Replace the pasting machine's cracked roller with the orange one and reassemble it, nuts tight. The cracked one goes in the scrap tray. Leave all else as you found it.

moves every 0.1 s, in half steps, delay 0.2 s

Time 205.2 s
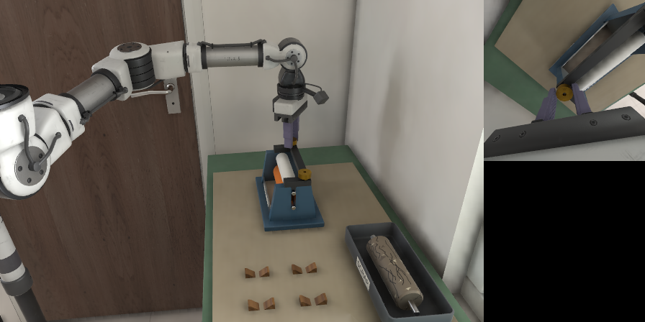C529 R524613480500600500454500411029e435553467

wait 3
R500500500500514500500
R500500500500534500500
R500500500500566500500e500500500
R500500500503594501500
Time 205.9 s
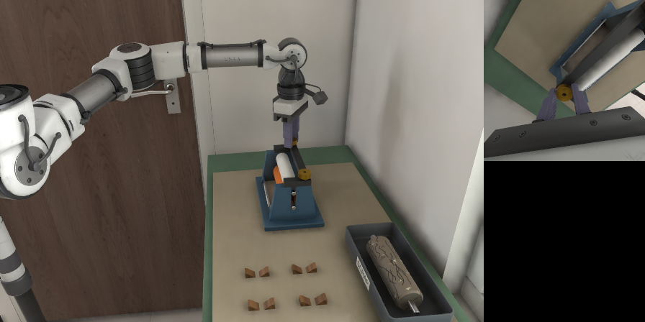C529 R524613480500600500448500415028e435554467

R500500500503608501500
R500500500503610501500e503504501
R500500500503610501500
R500500500503610501500
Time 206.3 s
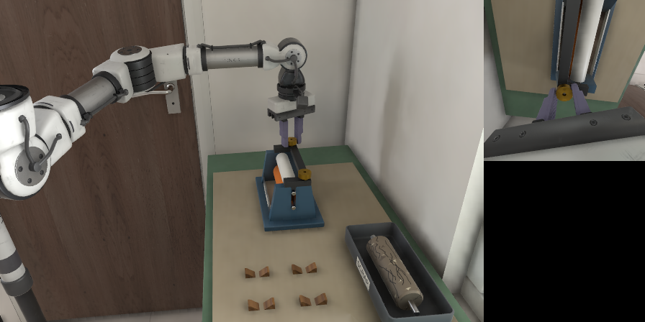C529 R524613480500600499405500468028e435555467

R500500500503610501500e498504501
R500500500503610501500
R500500500503610501500e500502500
R500500500503610501500
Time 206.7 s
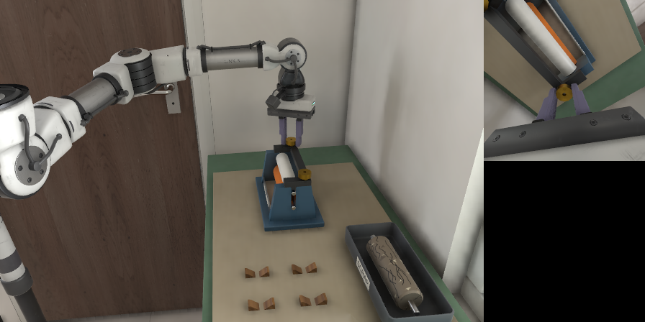C529 R524614480500600499412501548028e435557467

R500500500503612501500e500504500
R500500500503612501500
R500500500505610502500e502502499
R500500500504610500500
